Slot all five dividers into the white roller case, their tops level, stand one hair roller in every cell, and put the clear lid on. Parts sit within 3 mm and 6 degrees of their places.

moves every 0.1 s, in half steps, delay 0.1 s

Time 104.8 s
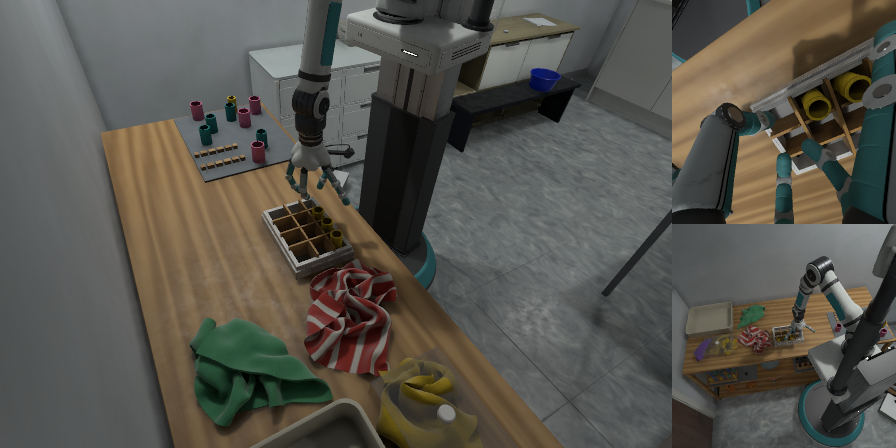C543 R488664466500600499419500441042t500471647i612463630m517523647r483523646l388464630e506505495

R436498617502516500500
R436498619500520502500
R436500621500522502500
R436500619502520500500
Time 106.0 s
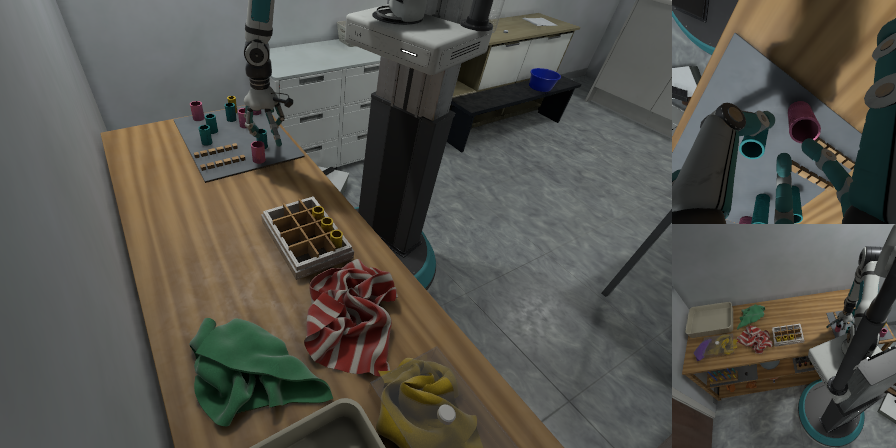C543 R446664541500600499402500481042t500471647i613463629m517523647r483523646l388464629e475504546

R434500617502522500500
R436498617502520502500
R436498617502520502500
R436498617502520500500
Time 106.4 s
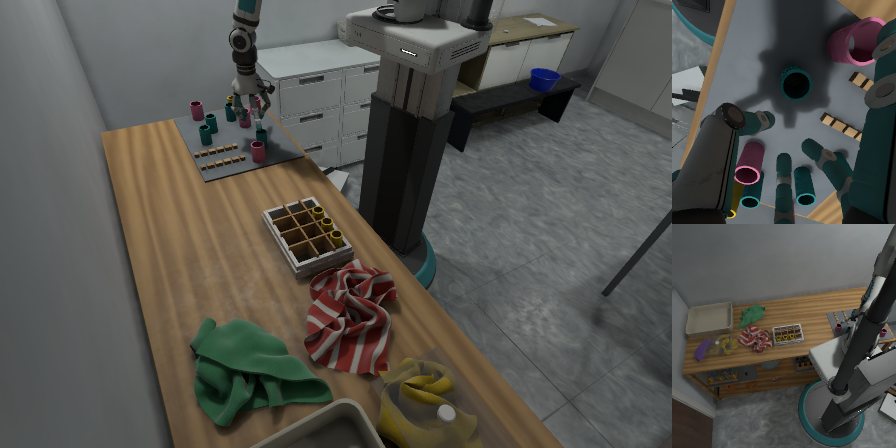C543 R432664567500600499400500496042t500471647i613463629m517523647r483523646l388464629e472508564

R436498617502520500500
R438498617502518500500
R439498615502516500500
R441498609502512502500
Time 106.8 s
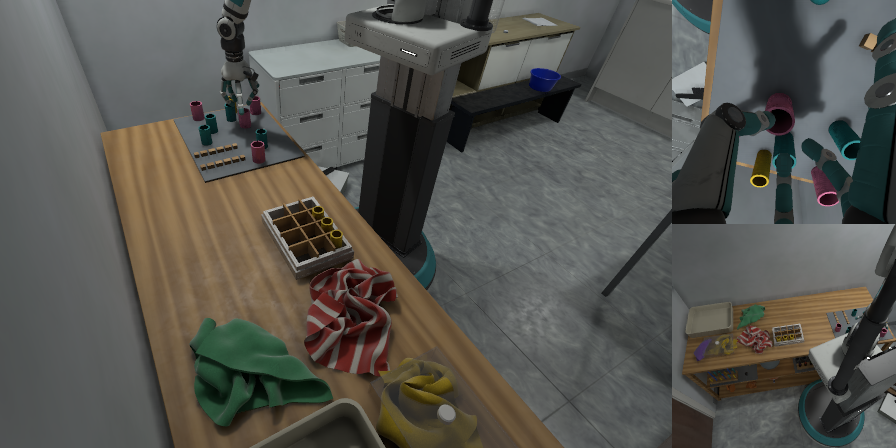C543 R418664592501600499401501511042t500471647i613463629m517523647r483523646l388464629e470515579

R449502594502506502500
R462508574
R476518545502502500500
R489524523
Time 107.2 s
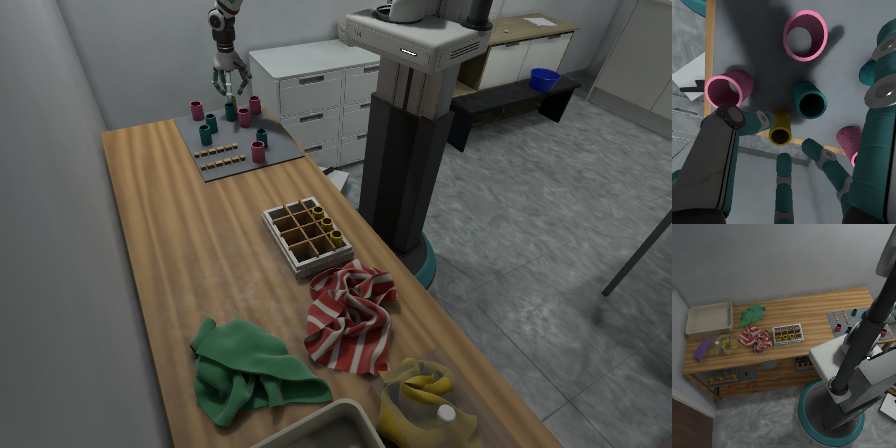C543 R407666613500600500401500516042t500471647i613463629m517523647r483523646l388464629e469526588

R497516508
R500504500500500502500
hold
hold
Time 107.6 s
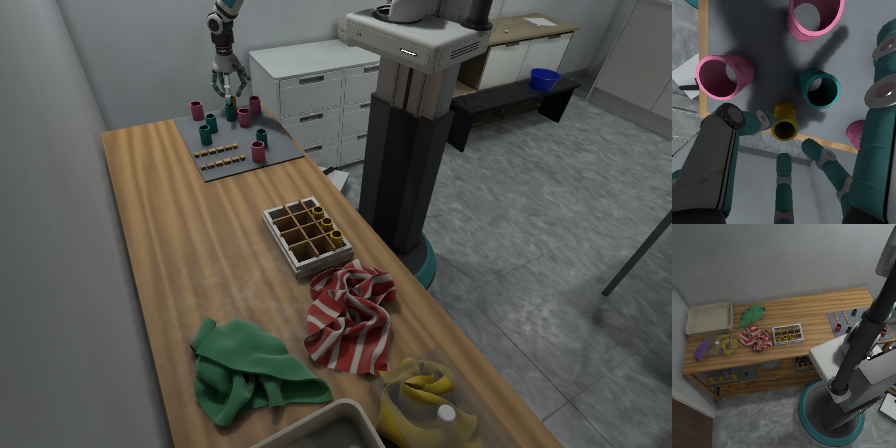C543 R405669616500600500401500517042t500471647i613463629m517523647r483523646l388464629e468530590

hold
hold
R504498499
R504498497
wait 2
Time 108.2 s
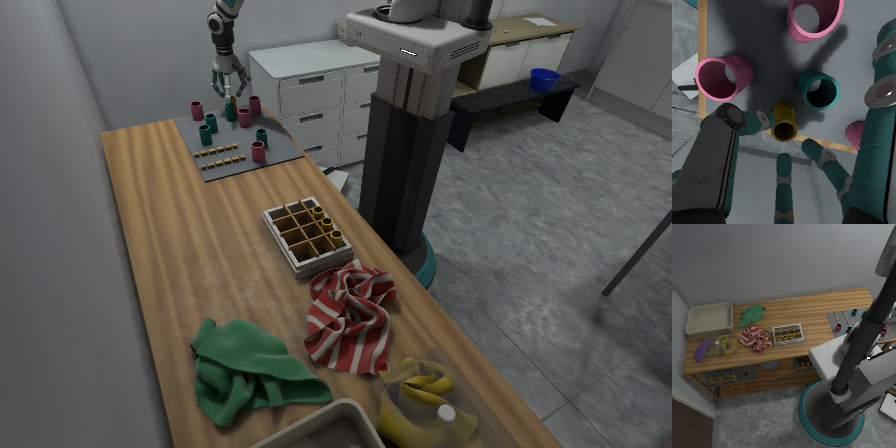C543 R406669616500600500401500517042t500471647i613463629m517523647r483523646l388464629e468530590

hold
R504508501t500503500m498497500r502497500
R504518501t500505500m497496500r503496500
R504522499t500505500m497496500r503496500
R502518498t500505500m497496500r503496500
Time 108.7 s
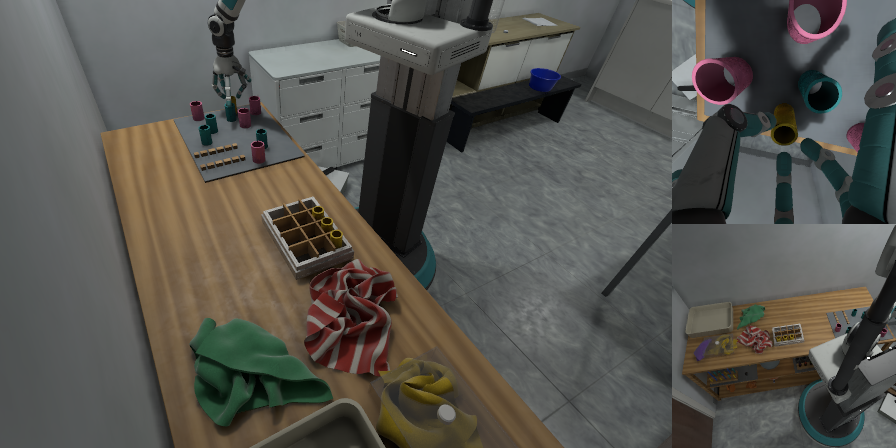C543 R406671615500600500401500517037t500474647i613463629m516521647r485521647l388464629e468532590

R502510500t500505500m497496500r503496500
R502500500t500502499i500500501m499498499r501498499
R502480500t500506497i496501503m496495497r503495497l503501503
R502460498t500511494i494502505m494492495r506492495l505502504
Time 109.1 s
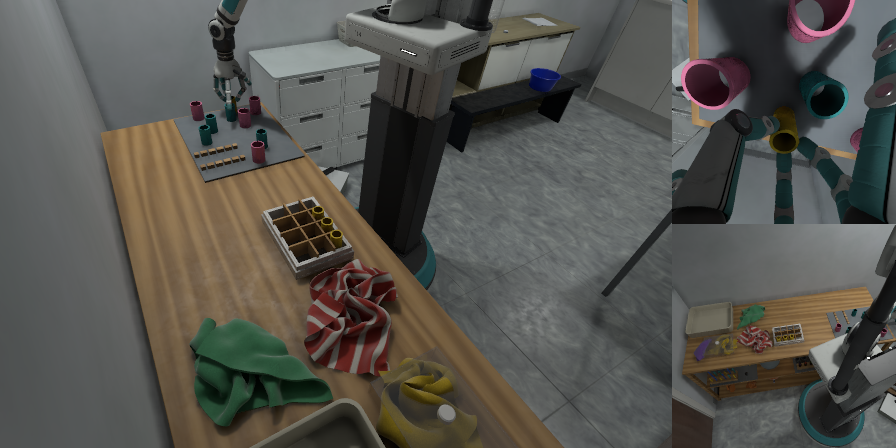C543 R406674615500600500401500517029t500478647i613463629m513518647r487518647l388464629e468533590

R502438498t500512494i492503507m494491495r507492495l506502505
R504426497t500512494i495502504m494491495r507492495l506502505
R510432487i497501502l506502505
R520450470i498500501l506502504
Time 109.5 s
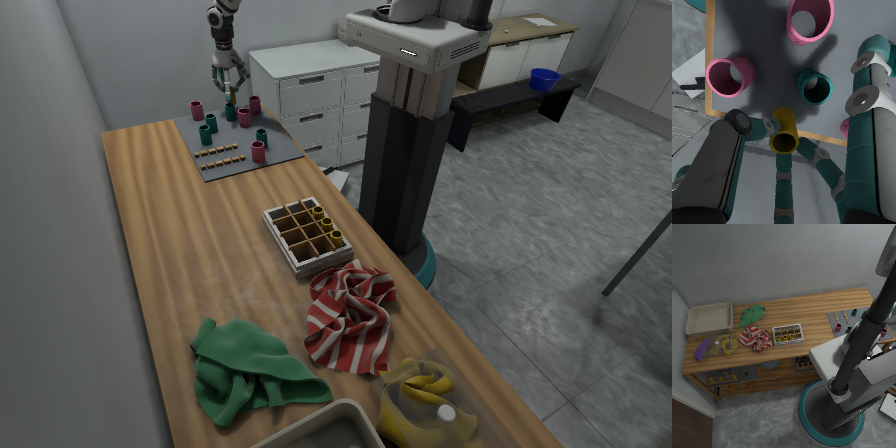C543 R406662615500600500401500517026t500479646i602467638m512517646r488517646l394466634e470524589

R534472442500496500500l506502504
R547486417500494500500i502499499l507502504
R558494397500490498500l507502504
R565496385500486498500l506502504
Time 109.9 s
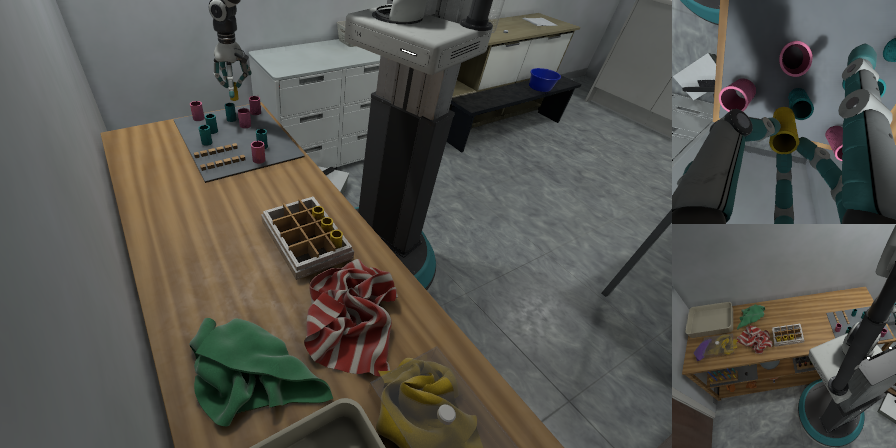C543 R412656604500600500401500515026t500479646i597468642m512517646r488517646l401468639e473513583

R568498380500482500500l505502503
R568498382498478500500l505502503
R568498382498476500500
R568498382498476500500
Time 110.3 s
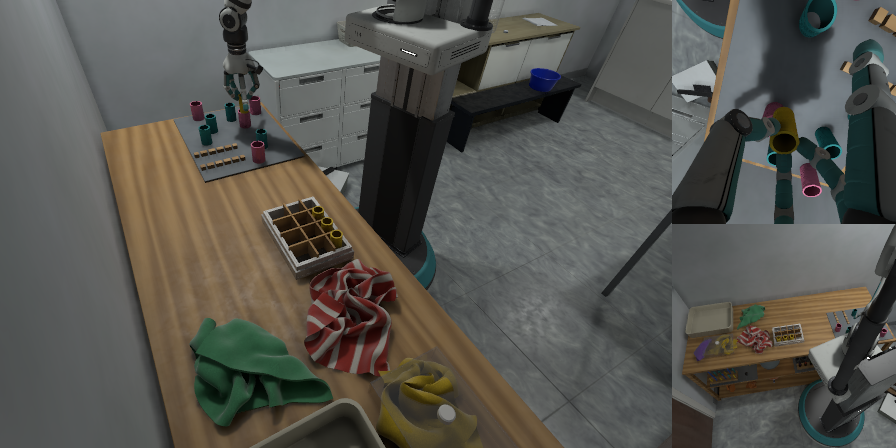C543 R426655578500600500400500502026t500480646i600467640m512517646r488517646l408470644e475503570

R568498382498478500500
R568498382500478500500
R568498382500478500500
R567498384498478498500
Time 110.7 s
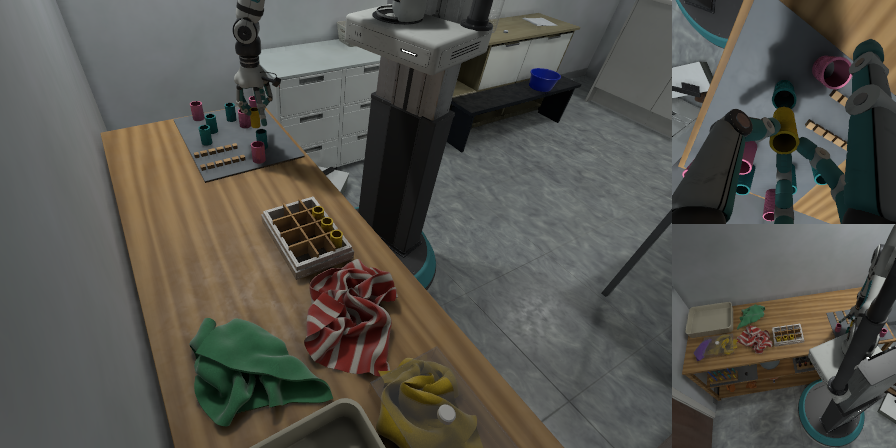C543 R442655549500600501402500482026t500480646i600467640m512517646r488517646l410471645e479497550

R567498384498478498500
R567500384498476500500
R566498381498476500500
R568498382498478500500
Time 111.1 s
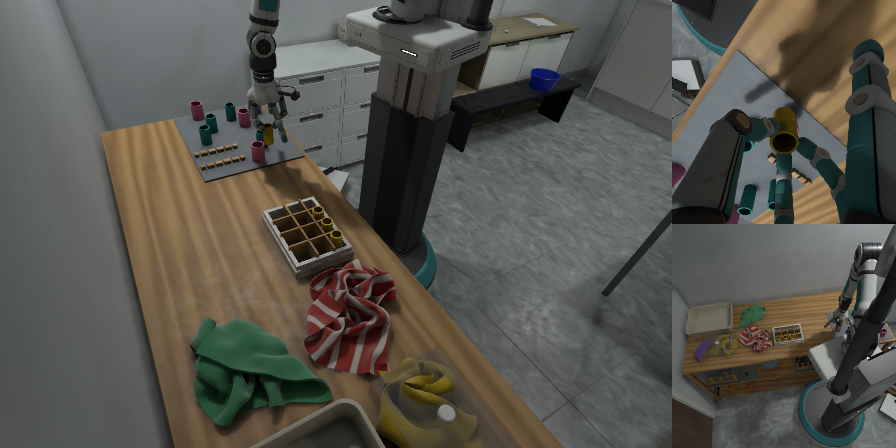C543 R454655527500600501405500468026t500480646i600467640m512517646r488517646l410471645e484495536

R566498381498478500500
R566500383498478500500
R566498383498478500500
R566498383498478498500
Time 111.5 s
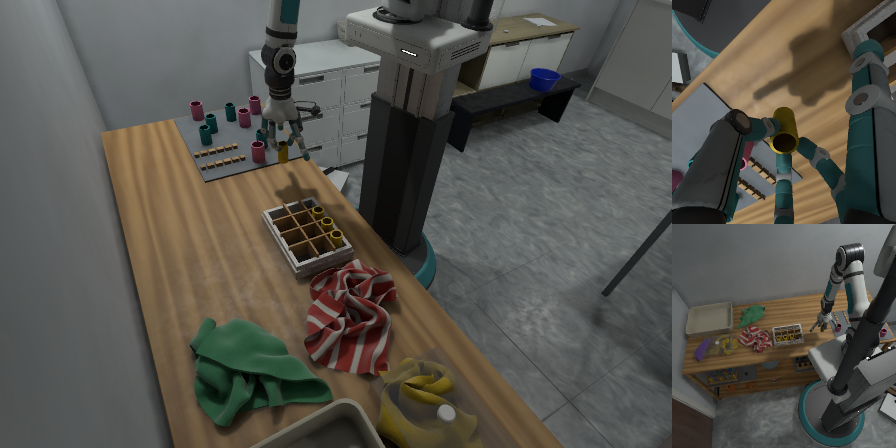C543 R469655502499600501412500453026t500480646i600467640m513517646r488517646l410471645e493495519

R564498383498482498500
R563500387498488498500
R553504402498492500500
R542510423
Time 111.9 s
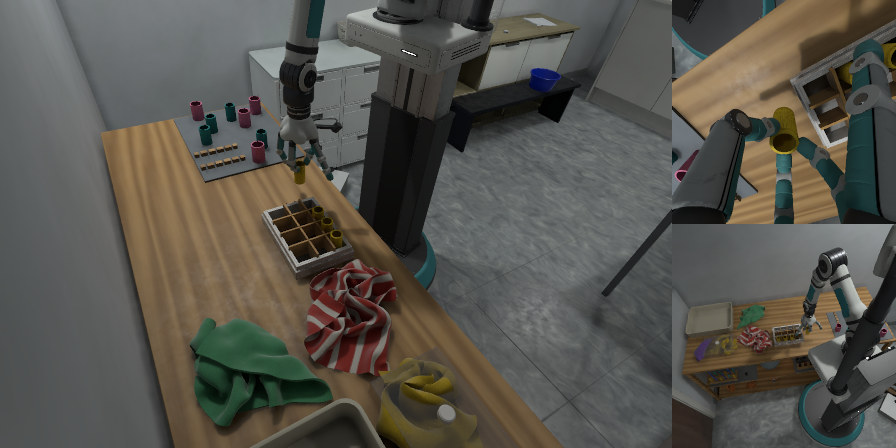C543 R483655477500600501419500441026t500480646i600467640m513517646r488517646l410471645e505497504

R525518451498498500500
R513524477
R503516492
R500504500
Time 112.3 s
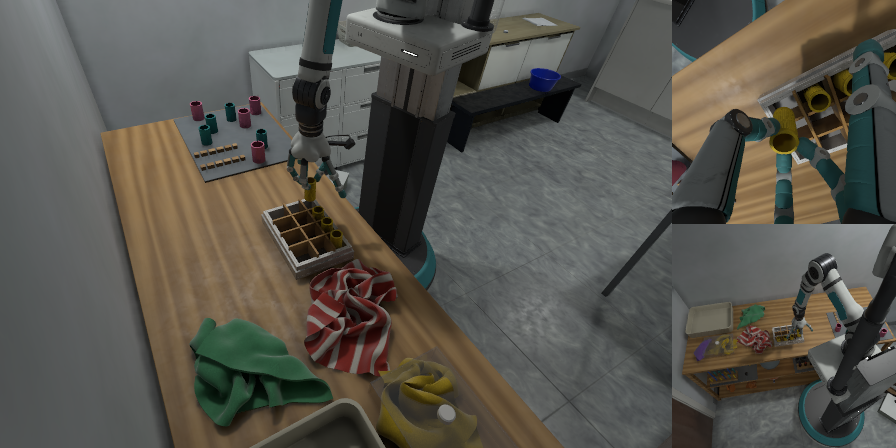C543 R489659465499600501420500439026t500480646i600467640m513517646r488517646l410471645e509502496

hold
hold
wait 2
R499498504
R497498506
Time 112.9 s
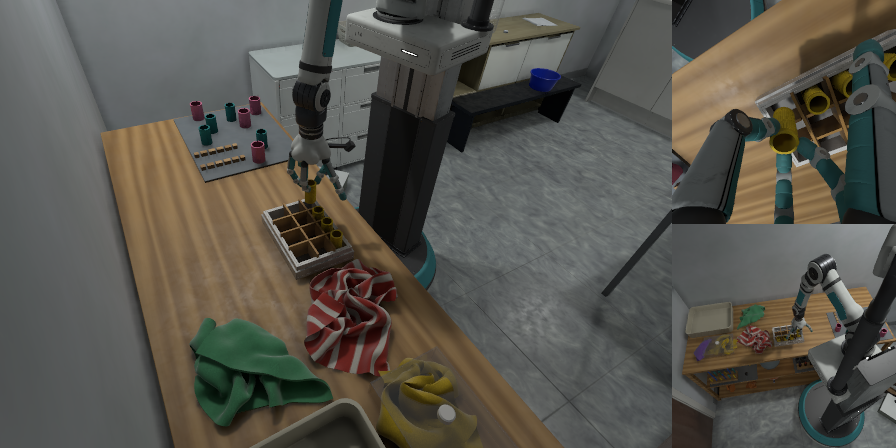C543 R489660464500600500420500440026t500480646i600467640m513517646r488517646l410471645e509502496

hold
hold
hold
R500516502
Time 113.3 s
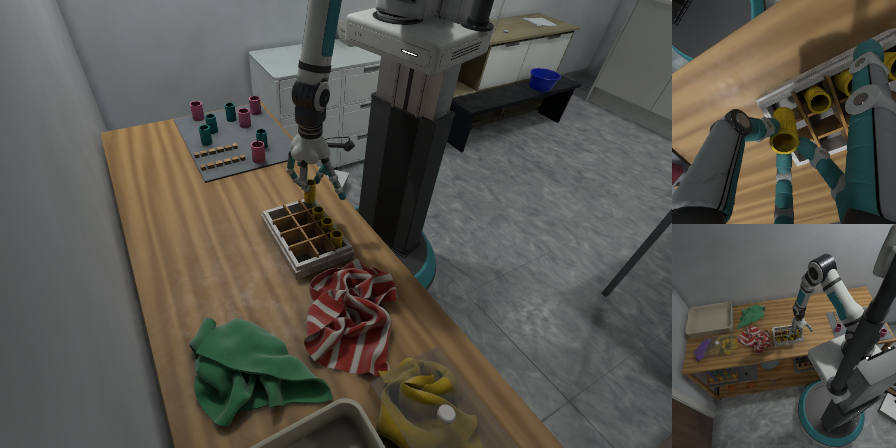C543 R489660465500600500420500440026t500480646i600467640m513517646r488517646l410471645e509502496

R500534502
R500548502
R500550502
R502542502
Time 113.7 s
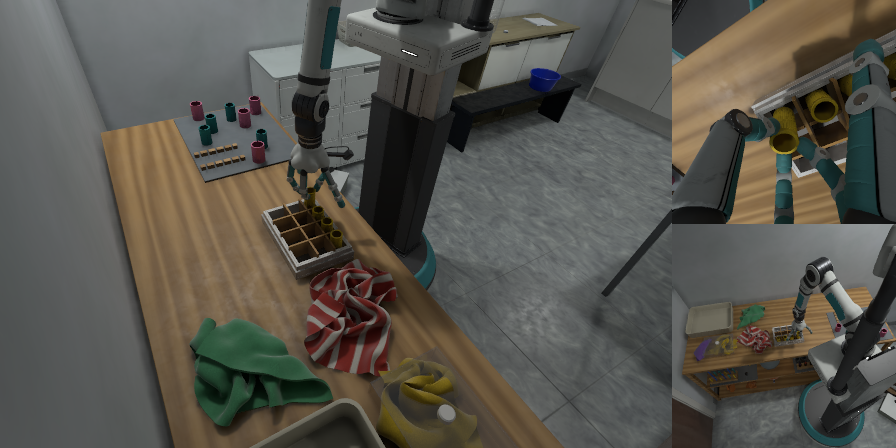C543 R489668464500600500420500440026t500480646i600467640m513517646r488517646l410471645e507508493

R500528502i499500500m493491494r507492495l501500500
R501512504
Ri498501501
R500498502t500511495i495502503m493491495
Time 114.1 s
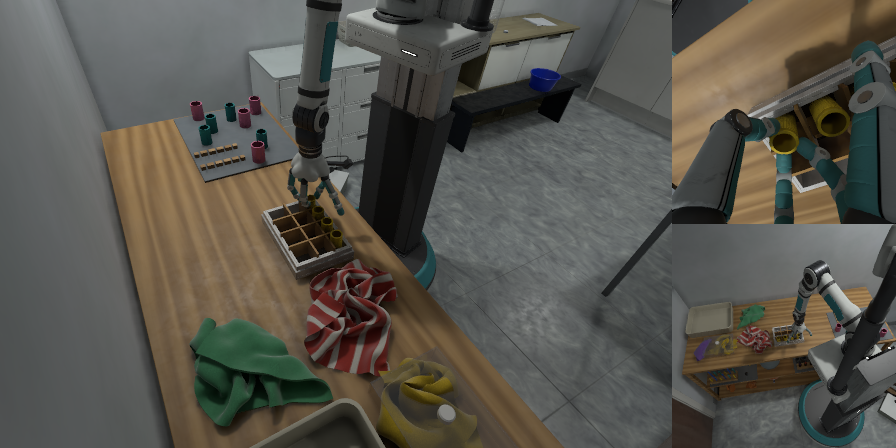C543 R489673465500600500420500440026t500480646i598468640m512517646r488517646l411471645e505513490

hold
Rt500508496i497501502m495493496r506494496
Rt500503499i502499499m498498499r502498499
R500500502t500499500i504499498m500500499r499500500
Ri503499498m500501500r500501500
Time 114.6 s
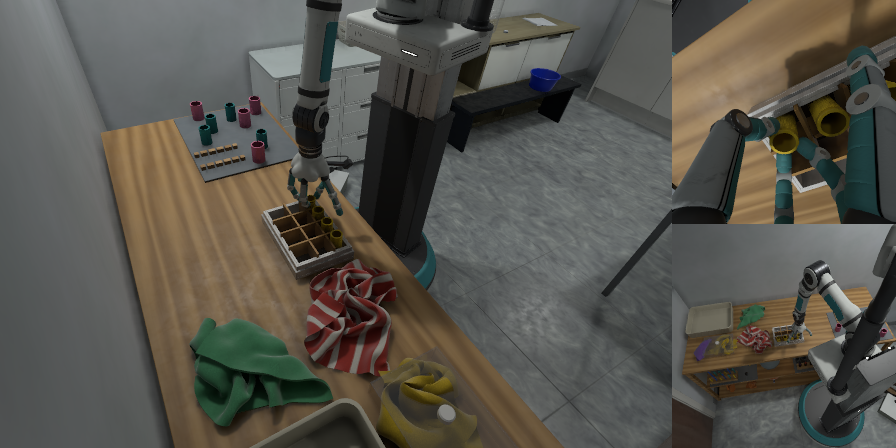C543 R489674464500600500420500440027t500479646i596469642m513518646r487518646l411471645e505513490

R500502502m500501500r500501500
R500500502t500499500m501501500r500501500
Rt500497500i501500499m502502500r498502500l498500499
R500496502t500492500i506498496m504505500r496506500l491497496
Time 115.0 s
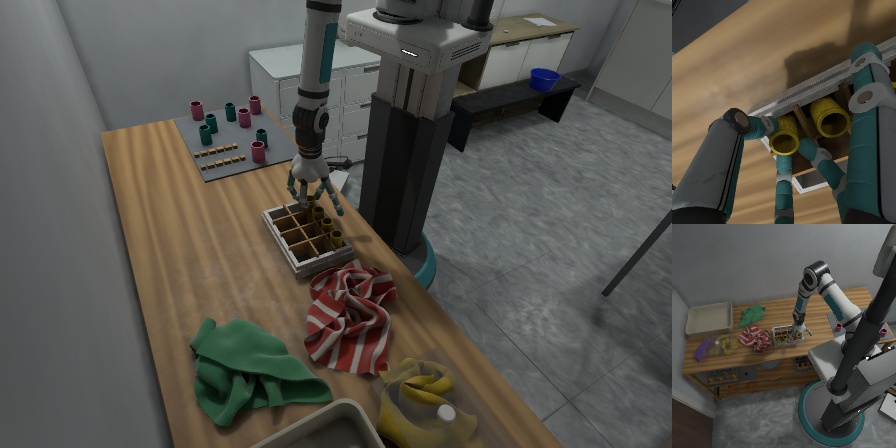C543 R489674464500600500420500440030t500477646i598468641m514519646r486519646l411471645e505514490

R502492502t500489500i510497493m506508500r494508500l487496493
R502478502t500491500i511497492m506508500r494508500l487495492
R497464506i508497493l488496491
R489458521t500498500i505498495l489496491
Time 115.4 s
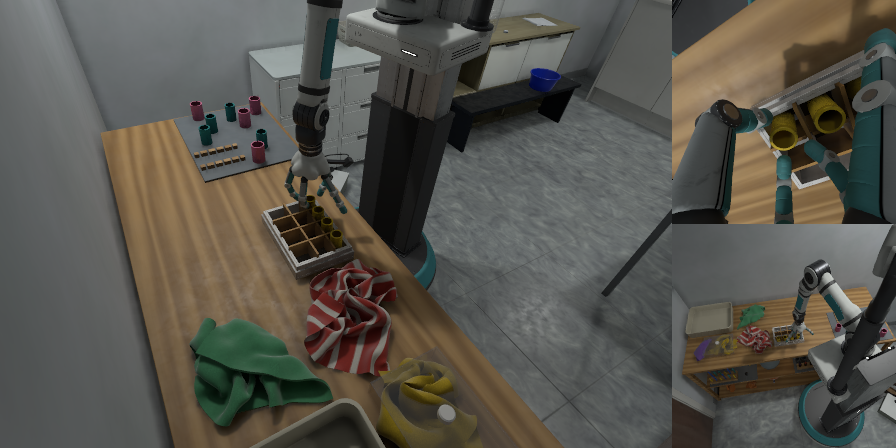C543 R489670464500600500420500439052t500466646i609465632m520528646r480528646l396466636e506510492

R477462537500498498500i503499497
R460474561500496498500i503499498
R443488581500494500500l498499498
R435496600500490500500i503499497
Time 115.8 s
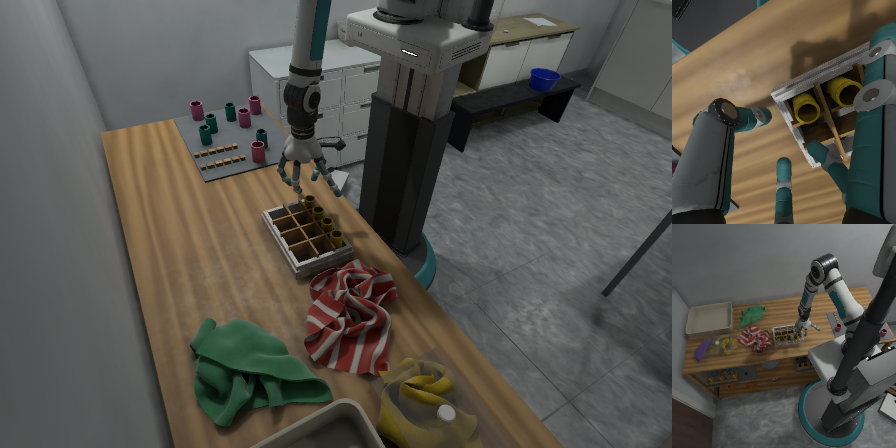C543 R481664476500600500422500437055t500465646i610464631m521529646r479529646l388464630e500504500

R430498608500488500500l499500499
R427498610500488502500
R427498610500488502500
R427498610502488500500
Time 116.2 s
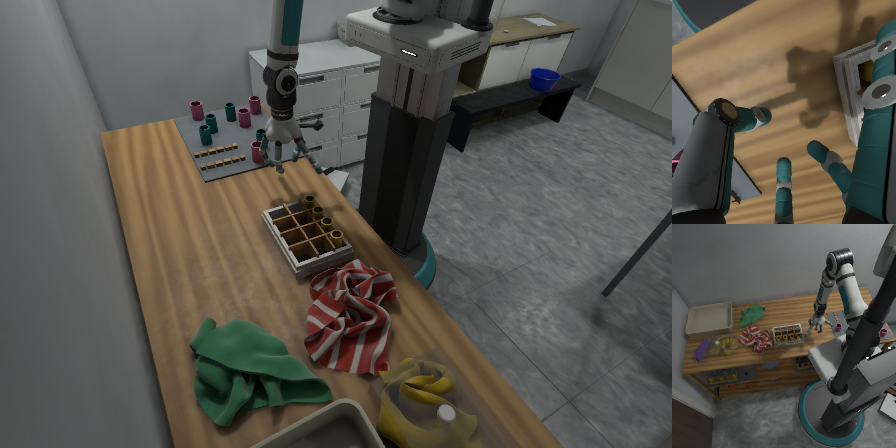C543 R467664496500600499427500431055t500465646i612463629m521529646r479529646l388464629e490503511

R427500612502488500500
R427500610502488500500
R430500604502490502500
R440504589502492502500
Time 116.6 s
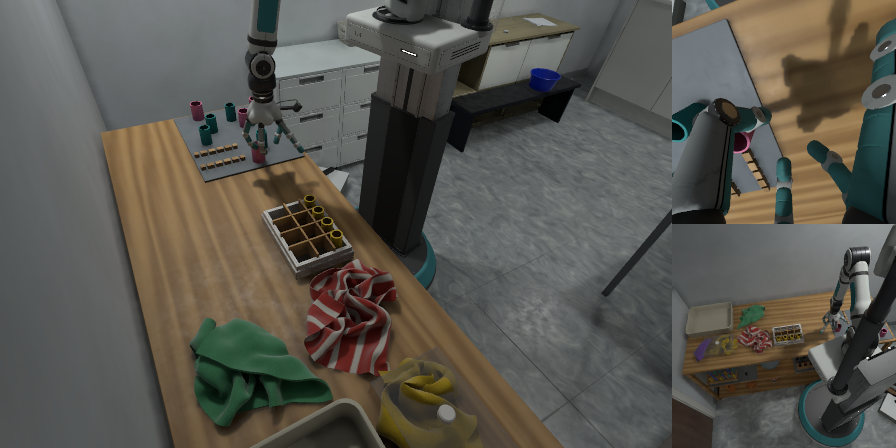C543 R451664520501600500434500425055t500465646i612463629m521529646r479529646l387464629e480504529

R455512569
R472520543
R487524521
R495516507
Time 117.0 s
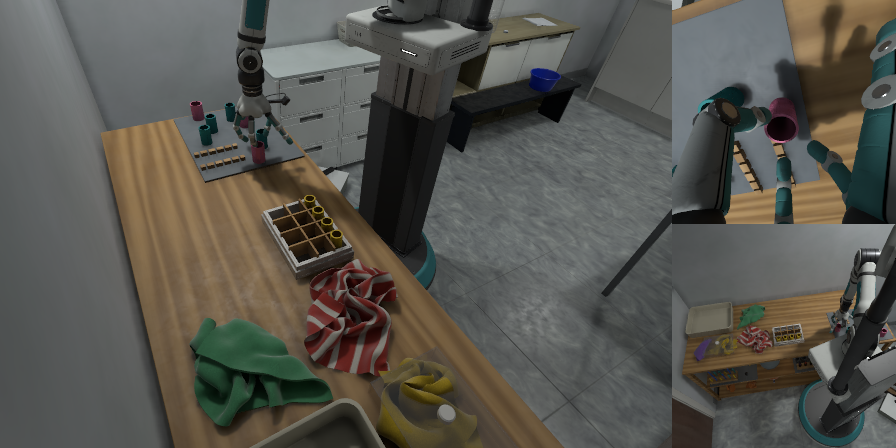C543 R443668532500600500436500423055t500465646i612463629m521529646r479529646l387464629e474507540

R500504502500500500500
hold
hold
hold
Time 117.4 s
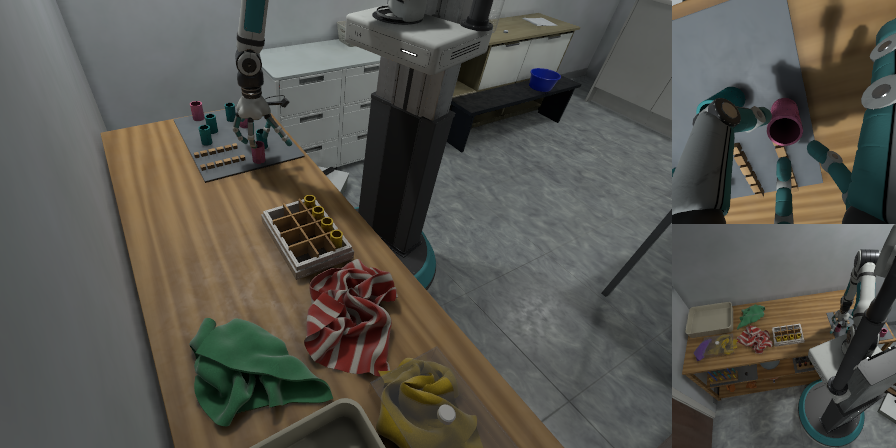C543 R442669533500600500436500423055t500465646i612463629m521529646r479529646l387464629e472509540

hold
hold
R502498498
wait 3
R502510502t500503500m499498500r502498500
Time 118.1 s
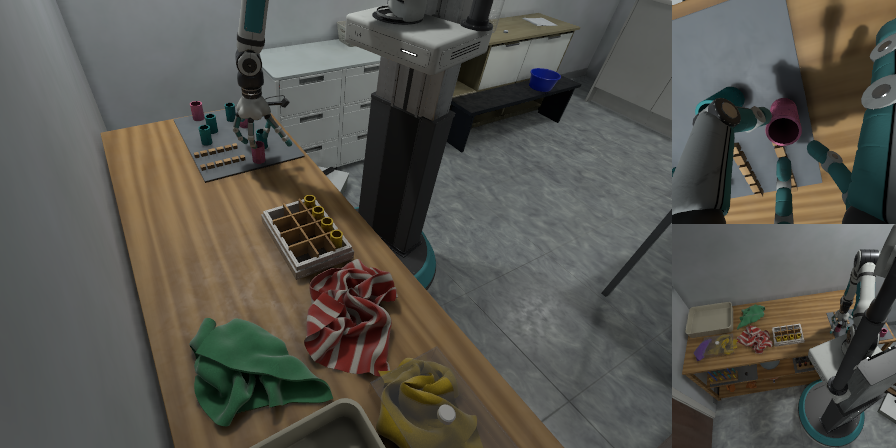C543 R443669533500600500436500423055t500465646i612463629m521529646r479529646l387464629e472509540

R504522502t500506500m497495500r504495500
R502524500t500504500m495493500r505492500
R502520500t500504500m498497500r502496500
Rt500504500m497497500r503496500
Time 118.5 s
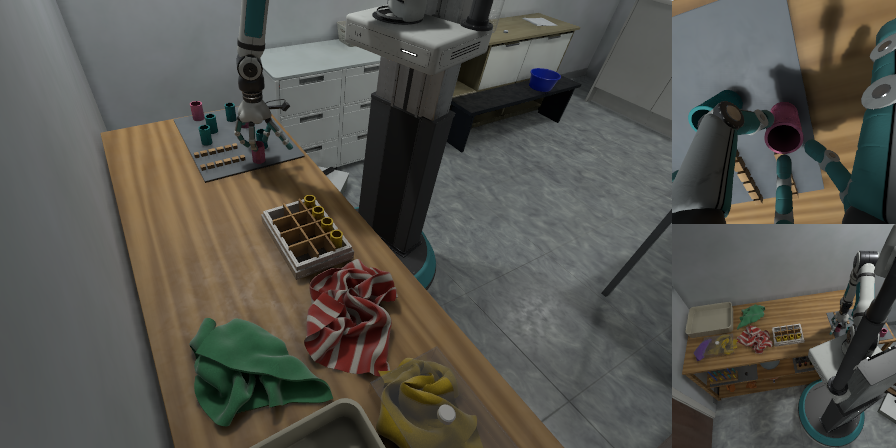C543 R443673533500600500436500423045t500470646i612463629m518525646r482524646l387464629e471512539

R502500502t500502500m499499500r501500500
R502480500t500503498i499501501m498497498r503497498l501500501
R505458495t500508496i495502505m495493497r505493496l504501504
R511436479500498500500t500512494i494502505m493491495r507490495l506502505
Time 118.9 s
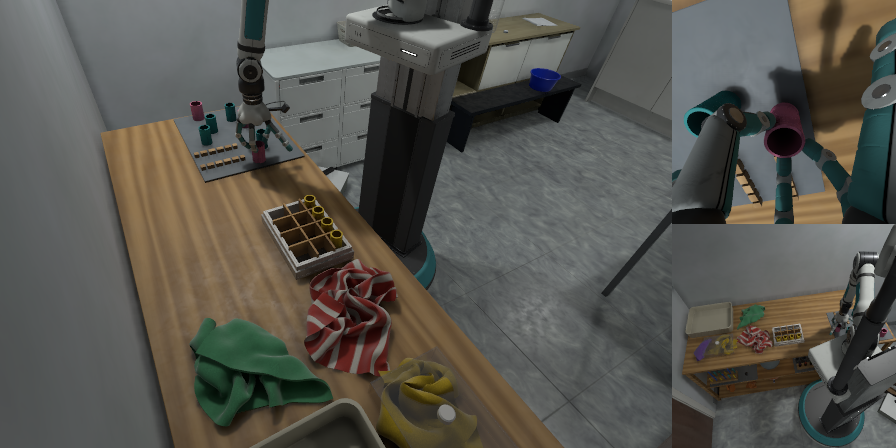C543 R443673533500600500436500423040t500472646i612464630m517523646r484522646l388464629e471512539

R518428458500496500500t500511495i494502505m494492496r506491496l506502505
R530436425500494500500i494502505m494492496l506502505
R541450398500492500500i494502505l506502505
R550470381500492500500i494502504l506502504
